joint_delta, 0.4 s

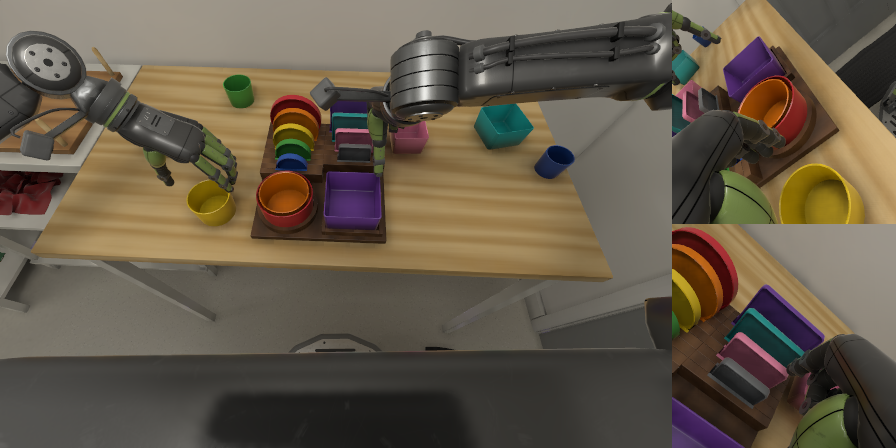R joints 102 34 -102 120 57 -78 91, 464 -74 127, 1 0 -100, 100 3 1, 68, tips 15 -11 123, 15 100 125, 6 43 74, -10 39 64, -22 39 59. L joints 68 65 -66 104 114 -76 -61, 405 237 98, 0 -1 -100, 9 100 -1, 93, tips 15 7 124, 21 -102 125, 4 -101 125, -12 -102 121, -28 -101 104. Torso joints 408. Base. Head -1 61. Camera 89 1 509, 49 -1 -87, -1 -100 0

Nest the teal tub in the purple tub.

R508671472445532643270501t500500500i500504498m500500500r500500502l500500501 L500500500499500499500499t500500500i500500500m500500500r500500500l500500500 B500500500 E501500
